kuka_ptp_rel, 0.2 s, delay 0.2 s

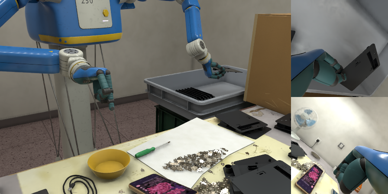R joints 9 59 -45 125 -35 -64 91, 540 -252 924, 66 -10 -75, 74 -12 67, 0, tips 21 44 80, 17 46 124, 6 43 74. L joints 36 90 -88 113 20 -68 -47, 379 593 844, 43 89 -14, 13 9 99, 0, tips 16 -40 124, 21 -52 125, 5 -50 125. Torso joints 652. Base. Camera 1022 -606 1155, -67 66 -33, 70 71 0

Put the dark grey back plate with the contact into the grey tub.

L: PTP_REL {A1 -0.02, A2 0.01, A3 0.06, A4 -0.54, A5 0.15, A6 0.38, A7 -0.11}
